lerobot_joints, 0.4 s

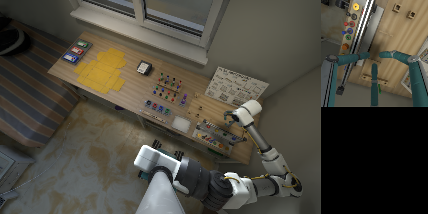R joints 47 63 -54 125 70 -96 65, 472 -303 262, 4 0 -100, 99 -17 4, 25, tips 0 -19 199, 17 9 200, -16 9 200. Torso joints 499. Base. Camera 26 13 1252, 33 16 -93, 42 -91 -1
{"j1.pos": 46.6, "j2.pos": 62.7, "j3.pos": -54.3, "j4.pos": 125.2, "j5.pos": 70.1, "j6.pos": -96.1, "j7.pos": 64.7, "grip.pos": 14, "thumb_x.pos": 0.0, "thumb_y.pos": -19.0, "thumb_z.pos": 199.4, "index_x.pos": 16.6, "index_y.pos": 9.4, "index_z.pos": 199.7, "middle_x.pos": -16.1, "middle_y.pos": 9.3, "middle_z.pos": 200.0, "t1.pos": 499.3, "forward.pos": 0.0, "left.pos": 0.0, "turn_left.pos": 0.0}

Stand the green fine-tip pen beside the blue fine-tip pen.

{"j1.pos": 47.1, "j2.pos": 63.0, "j3.pos": -54.0, "j4.pos": 110.5, "j5.pos": 71.0, "j6.pos": -92.3, "j7.pos": 47.8, "grip.pos": 14, "thumb_x.pos": 0.0, "thumb_y.pos": -19.1, "thumb_z.pos": 199.3, "index_x.pos": 16.7, "index_y.pos": 9.4, "index_z.pos": 199.7, "middle_x.pos": -15.9, "middle_y.pos": 9.4, "middle_z.pos": 200.0, "t1.pos": 499.3, "forward.pos": -0.1, "left.pos": 0.0, "turn_left.pos": 0.0}
